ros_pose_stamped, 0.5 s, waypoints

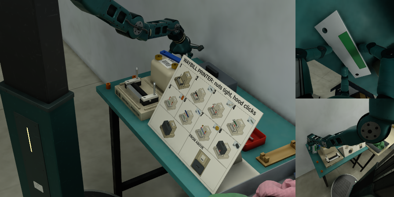R 649 -62 10, 0 -1 -100, -98 19 0, 64, tips 0 -40 146, 36 21 146, -34 19 145. Base. Camera -841 -956 994, 68 49 -55, 59 -81 0
pose: {position: {x: 0.6489, y: -0.0617, z: 0.0099}, orientation: {x: 0.637, y: -0.771, z: 0.001, w: 0.004}}
gripper: {position: 0.0635}
thumb: {thumb_x: 0.0000, thumb_y: -0.0397, thumb_z: 0.1462}
index: {index_x: 0.0362, index_y: 0.0209, index_z: 0.1464}
middle: {middle_x: -0.0335, middle_y: 0.0194, middle_z: 0.1450}
base: {forward: 0.0000, left: 0.0000, turn_left: 0.000}

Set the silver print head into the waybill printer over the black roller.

pose: {position: {x: 0.6498, y: -0.0617, z: 0.0097}, orientation: {x: 0.637, y: -0.771, z: 0.002, w: 0.002}}
gripper: {position: 0.0427}
thumb: {thumb_x: 0.0000, thumb_y: -0.0281, thumb_z: 0.1456}
index: {index_x: 0.0187, index_y: 0.0112, index_z: 0.1422}
middle: {middle_x: -0.0187, middle_y: 0.0113, middle_z: 0.1417}
